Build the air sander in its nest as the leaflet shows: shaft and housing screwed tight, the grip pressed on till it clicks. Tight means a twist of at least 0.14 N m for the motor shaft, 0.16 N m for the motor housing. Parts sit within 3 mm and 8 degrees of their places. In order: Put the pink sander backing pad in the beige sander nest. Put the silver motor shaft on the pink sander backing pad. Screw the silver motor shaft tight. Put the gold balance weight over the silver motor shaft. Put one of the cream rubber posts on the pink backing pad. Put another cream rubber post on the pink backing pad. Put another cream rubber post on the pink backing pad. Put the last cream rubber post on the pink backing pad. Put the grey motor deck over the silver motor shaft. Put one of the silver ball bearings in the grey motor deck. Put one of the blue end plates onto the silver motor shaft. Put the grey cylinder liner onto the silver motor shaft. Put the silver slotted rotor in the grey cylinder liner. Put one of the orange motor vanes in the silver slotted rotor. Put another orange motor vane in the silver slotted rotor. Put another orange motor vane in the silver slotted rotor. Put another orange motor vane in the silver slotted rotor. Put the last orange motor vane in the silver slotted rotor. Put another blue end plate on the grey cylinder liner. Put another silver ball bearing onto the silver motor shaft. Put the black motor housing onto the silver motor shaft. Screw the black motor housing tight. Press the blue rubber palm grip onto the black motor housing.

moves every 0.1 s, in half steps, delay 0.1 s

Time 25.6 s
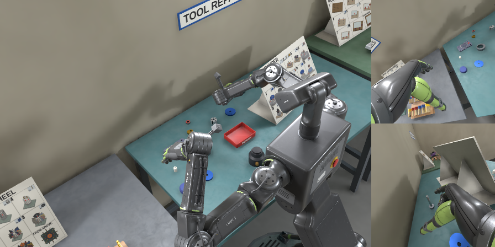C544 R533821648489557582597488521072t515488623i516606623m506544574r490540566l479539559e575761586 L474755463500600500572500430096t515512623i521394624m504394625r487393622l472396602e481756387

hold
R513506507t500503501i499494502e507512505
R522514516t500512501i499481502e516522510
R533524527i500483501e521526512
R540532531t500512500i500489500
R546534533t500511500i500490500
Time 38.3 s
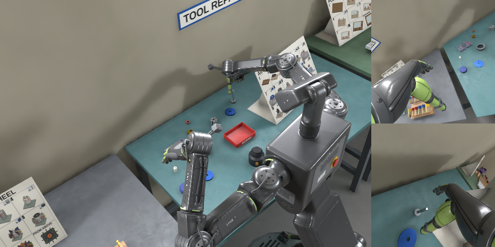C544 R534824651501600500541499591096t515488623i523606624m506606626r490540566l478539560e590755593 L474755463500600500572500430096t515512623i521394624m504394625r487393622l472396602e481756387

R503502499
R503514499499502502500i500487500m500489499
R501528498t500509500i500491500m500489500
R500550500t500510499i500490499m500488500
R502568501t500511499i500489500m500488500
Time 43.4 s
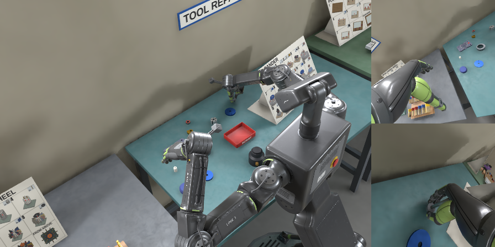C544 R533843651500600500540500592020t515527624i524561626m507563625r490541557l478541552e587763592 L474755463500600500572500430096t515512623i521394624m504394625r487393622l472396602e481756387

R508404488499484502500t502516496i498491497m499494498r499501499
R509402482499482502500t502517495i498490496m499493497r499501499
R511406476500480500500r499502499
R513412469500478500500t502517495
R516416461498478499500
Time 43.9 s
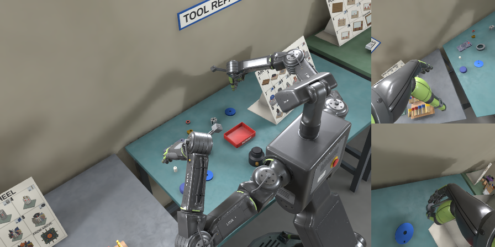C544 R535818646499600501524500597019t515527624i524561625m506563625r490543556l478541551e602747595 L474755463500600500572500430096t515512623i521394624m504394625r487393622l472396602e481756387

R518424455498480499500
R520432450500480500500
R522442444500478500500
R522452438498478499500
R524466432498480499500
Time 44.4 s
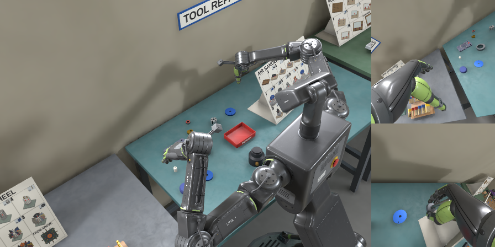C544 R539801634499600501506499600019t515527624i524561625m506563625r489543556l478541551e614740595 L474755463500600500572500430096t515512623i521394624m504394625r487393622l472396602e481756387

R525478430498482499500e543484494
R527492429498480499500
R526506426500480500500
R526522426500480500500
R525534430498480499500
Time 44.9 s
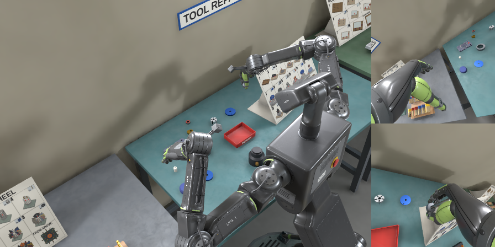C544 R546797615499600501487499599019t515527624i524561625m506563625r489543556l478541551e626737594 L474755463500600500572500430096t515512623i521394624m504394625r487393622l472396602e481755387

R523550436498480499500
R520562443500480500500
R517574453500480500500e509526505
R515586463498480499500e504530506
R512588472498482499500e495534507
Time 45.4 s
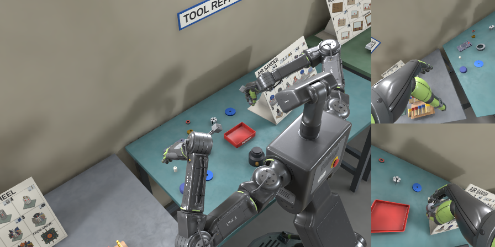C544 R552814598500600500466500594019t515527624i524561625m506563625r489543556l478541551e632745595 L474755463500600500571500430096t515512623i521394624m504394625r487393622l472396602e481755387

R508582484500486500500e493542508
R503564492500488500500e502546507
R503546499499492502500
R504526501
hold
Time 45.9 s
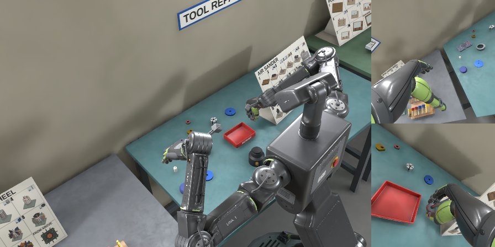C544 R553832595500600500456500590019t515527624i524561625m506563625r489543556l478541551e631754596 L474755463500600500572500430096t515512623i521394624m504394625r487393622l472396602e481756387

hold
hold
hold
B499500500
B492496500
B480491500
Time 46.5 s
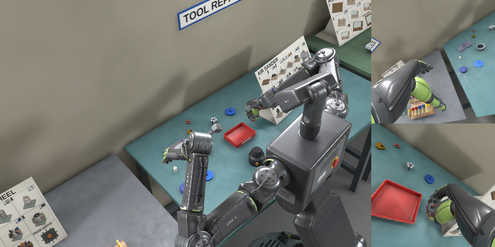C544 R553833595499600499456500590019t515527624i524561625m506563625r489543556l478541551e633754596 L474755463500600500571500430096t515512623i521394624m504394625r487393622l472396602e482756387

R508496496 B466485500
B456481500
B449477500
B445476500
B446477500
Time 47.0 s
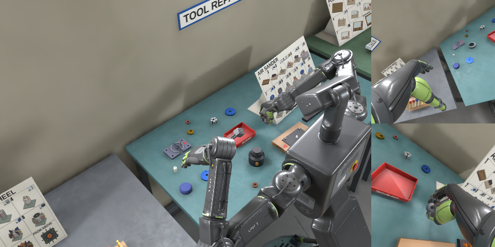C544 R576833586499600500456500590019t515527624i524561625m506563625r489543556l478541551e658754586 L497755454500600500572501430096t515512623i521394624m504394625r487393622l472396602e507756378

B451479500
B459482500
R495500502501500498500 B470487500
B483493500
hold
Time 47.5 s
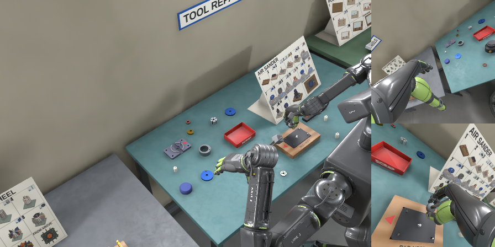C544 R599833578499600500456499590019t515527624i524561625m506563625r489543556l478541551e676754579 L521755445499600500572501430096t515512623i521394624m504394625r487393622l472396602e526755370

hold
hold
hold
hold
hold
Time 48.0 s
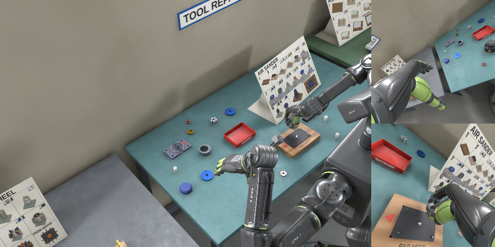C544 R597833578500600500456500590019t515527624i524561625m506563625r489543556l478541551e676754579 L519756446500600500572500430096t515512623i521394624m504394625r487393622l472396602e526756370

hold
hold
hold
hold
R504498495500492500500
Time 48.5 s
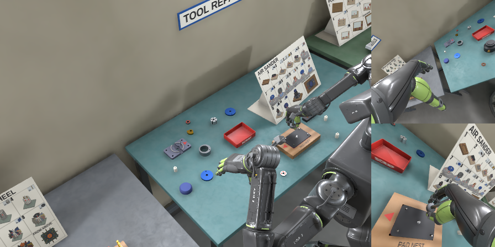C544 R598833578500600500456500590019t515527624i524561625m506563625r489543556l478541551e676754579 L519755446500600500572500430096t515512623i521394624m504394625r487393622l472396602e526756370

R506496489500484500500
R509496486500474500500
R508498484500464500500e541514491
R509500482500454500500e549518488
R511500481500446500500e555514483
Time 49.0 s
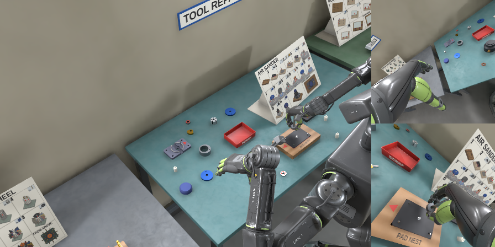C544 R599833575500600500437500577019t515527624i524561625m506563625r489543556l478541551e685756577 L520755445500600500572500430096t515512623i521394624m504394625r487393622l472396602e526755370

R511500481500440500500e555512481
R512504479500440500500
R509504480499446502500e537510486
R508506484500454500500e523508489
R506510489500468500500
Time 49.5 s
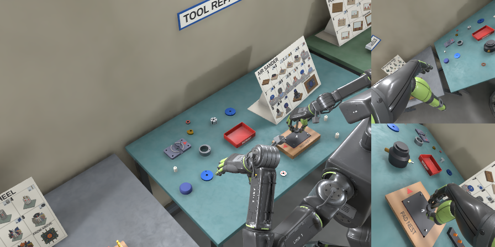C544 R601834569500600500406500535019t515527624i524561625m506563625r489543556l478541551e696759573 L520755446500600500572500430096t515512623i521394624m504394625r487393622l472396602e526756370

R502512494500480500500
R501508496500490500500
hold
hold
R503498499
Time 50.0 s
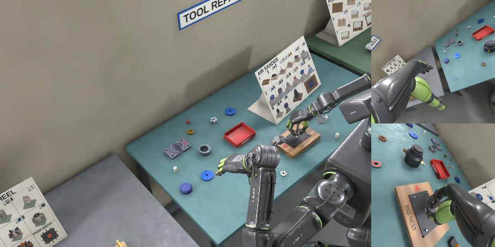C544 R602837568500600500403500523019t515527624i524561625m506563625r489543556l478541551e696759573 L519755446500600500572500430096t515512623i521394624m504394625r487393622l472396602e526756370

R503502497496500501500
R503508497492500499500
R503510499490500499500
R501508498492500499500
R500508500
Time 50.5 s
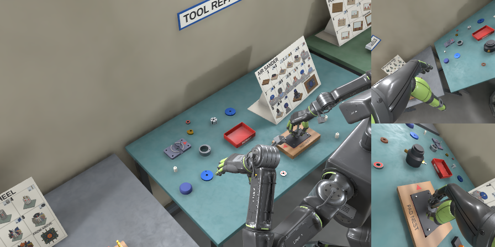C544 R602839568501600494403502523019t515527624i524561625m506563625r489543556l478541551e695759573 L520755446500600500572500430096t515512623i521394624m504394625r487393622l472396602e526756370

R503510499m500494498
R503510499
R503508499
hold
R503498499
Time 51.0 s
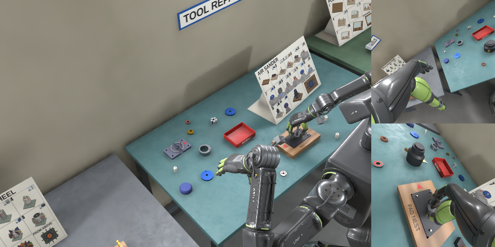C544 R602841568500600493403502523019t515527624i524561625m506562625r489543556l478541551e694760574 L520755445500600500572500430096t515512623i521394624m504394625r487393622l472396602e526756370

hold
hold
R503498499
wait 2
R503500499500524500500
R503500499500550500500
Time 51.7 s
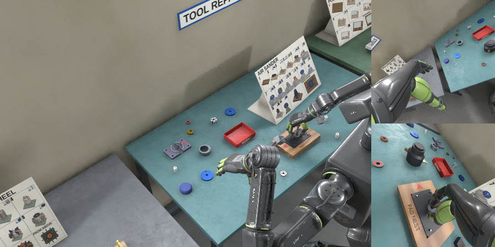C544 R602841568501600493403502525019t515527624i524561625m506563625r489543556l478541551e694760574 L519755446500600500572500430096t515512623i521394624m504394625r487393622l472396602e526756370

R504500501500572500500
R504500501500588500500
R502500501500598500500
R502500501501604503500
R502500501501606503500
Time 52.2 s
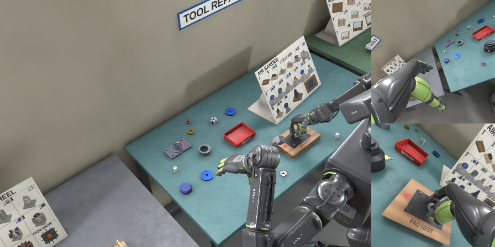C544 R602841568495600495455502590019t515527624i524561625m506563625r489543556l478541551e683767577 L520755445500600500572500430096t515512623i521394624m504394625r487393622l472396602e526756370

R502498501500606500500
R503498499498606499500
R503500497498604499500e401510503
R503500497498604499500e402480501
R503500497499604497500e405456498
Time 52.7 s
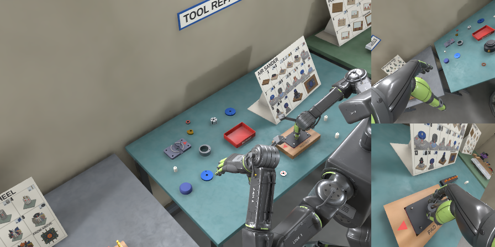C544 R602841569493600501550503587019t515527624i524561625m506563625r489543556l478541551e657771580 L519755446500600500571500430096t515512623i521394624m504394625r487393622l472396602e526756370

R503498497499606497500e421450495
R503498497498606499500e437452492
R503498497499604502500e458462493
R503498497499604502500e482488496
R503498497499604502500
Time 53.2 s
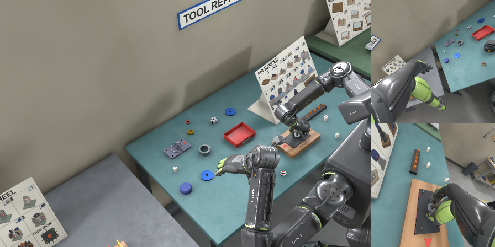C544 R603841568498600507600502507019t515527624i524561625m506563625r489543556l478541551e643761578 L519755445500600500572500430096t515512623i521394624m504394625r487393622l472396602e526755370

R503500497499604502500
R503500497499604502500e526514505
R503498497499604502500 Le496504505
R503500497499604502500
R503500497499604502500
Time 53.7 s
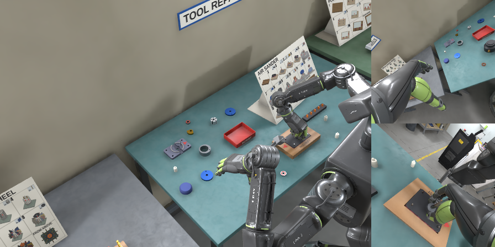C544 R603841568504600506561502420019t515527624i524560625m506562625r489543556l478541551e651766579 L519756445500600500572500430096t515512623i521394624m504394625r487393622l472396602e526756370

R503498497499604502500
R503500499499604502500
R503500499499604502500t503519495m500495499
R503500499499604502500
R503500499502604501500
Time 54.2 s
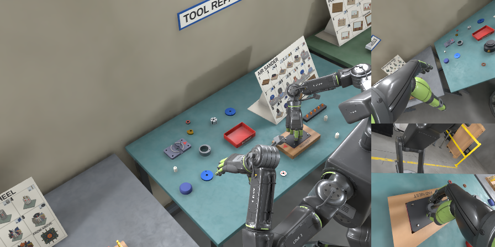C544 R602841568507600499467502406019t514527624i524560625m506563625r489543556l478541551e672767579 L520755445500600500572500430096t515512623i521394624m504394625r487393622l472396602e526756370

R503500499502604501500
R503500499501596503500
R503500499501588503500e564482482
R503500499502580501500
R503500499502570501500t504518495m500493497
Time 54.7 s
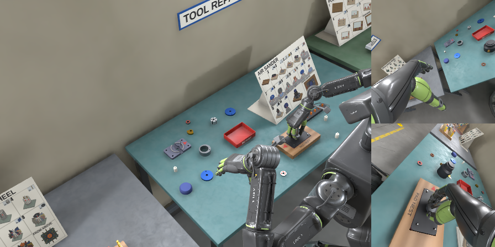C544 R602841568505600494406503465019t514528624i524561625m506563625r489543556l478541551e691764575 L520755445500600500572500430096t515512623i521394624m504394625r487393622l472396602e526756370

R503500499501552503500
R501500498501526503500
hold
hold
hold
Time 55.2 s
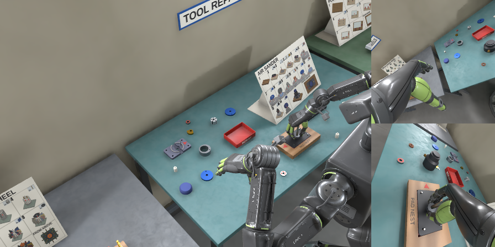C544 R602841568502600494401502488019t515527624i524561625m506563625r489543556l478541551e694763574 L520755446500600500571500430096t515512623i521394624m504394625r487393622l472396602e526756370

Rt502511497i498494498m500496498
R503500499t500502500i500499500m500499500
R504498499506500502500t500498500i500502500m500502500
R506496500511498504500t500497500i500504500m500504500e513510492
R506496500509476503500t500493500i500510500m500508500r500499501l500499501
R504498499504452499500t500494500i500510500m500508500r500499502l501498503
R500498500500436500500t500497500i499508500r500498506l501498505
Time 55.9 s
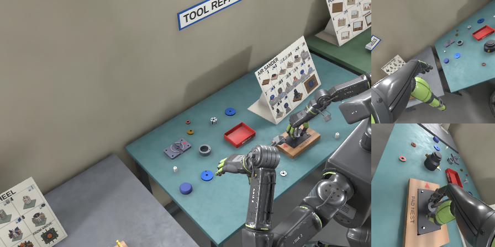C544 R603841568501600500403501476032t515522624i524569626m506570625r490543556l478541551e694764574 L520755445500600500572500430096t515512623i521394624m504394625r487393622l472396602e526756370

R500498500498426499500i499502500m500502500r500499504e468520512
R500496500500418500500t500501500r501497504
R501498498500408500500m500499500r501498504l500500502
R499498497498398499500i500499500r500499503
R501498498498392499500l500500502
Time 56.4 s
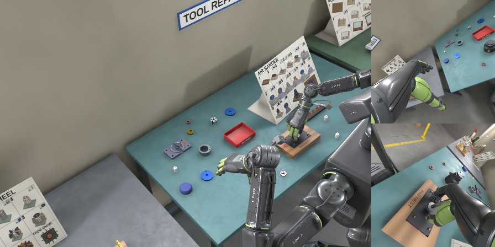C544 R603840568501600500446501416037t515521624i524573625m506573625r491539564l478539557e679769578 L520755446500600500572500430096t515512623i521394624m504394625r487393622l472396602e526756370

R500498500500392500500r500501501
R500498500500392500500r500501501l501500502
R503498499501392498500r500501501e406490503
R503498499503392499500r500500501
R501498503503392499500
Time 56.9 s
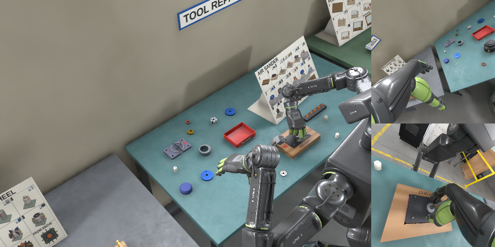C544 R602840568500600499543499410036t515521624i524572625m506572625r490540566l479539559e656769580 L519755446500600500572500430096t515512623i521394624m504394625r487393622l472396602e526756370

R501500503503392499500e437490492
R502498501503392499500e443478493
R502498501503392499500e450454493
R502498501500392500500
R502498501500394500500e480466495
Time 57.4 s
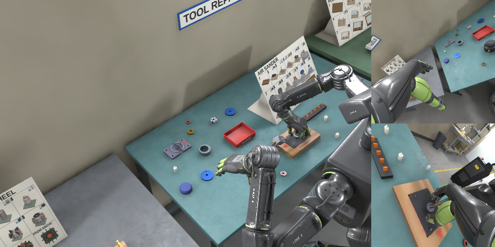C544 R602840568500600500599500488036t515521624i524572625m506572625r490540566l479539559e643762578 L519755445500600500572500430096t515512623i521394624m504394625r487393622l472396602e526756370

R504498501500394500500
R502498501500392500500
R502500501500394500500
R502498501500394500500
R502498501500394500500
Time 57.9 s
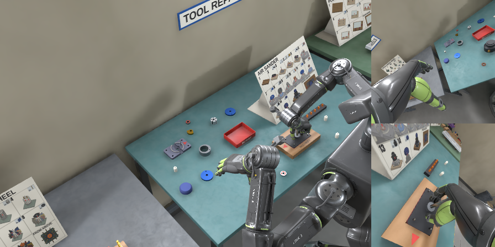C544 R602841568501600499563500578036t515521624i524572625m506572625r490540566l479539559e646755578 L519755445500600500572500430096t515512623i521394624m504394625r487393622l472396602e526756370

R503498499500394500500e566488511
R504498499500394500500e597516509
R504498501500394500500e623530506 Le497502503
R504500501500400500500e633534496
R504496501501418503500e615526488
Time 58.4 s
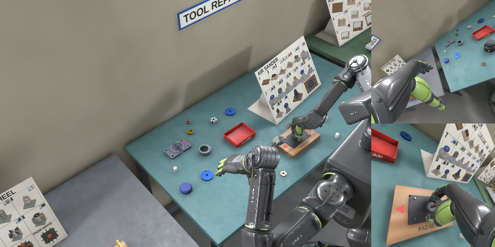C544 R602841568502600499477501597036t515521624i524572625m506572625r490540566l479539559e665757580 L519756445500600500572500430096t515512623i521394624m504394625r487393622l472396602e526756371

R504500501501440503500
R501498503499470502500
hold
R500500500500500500500
hold
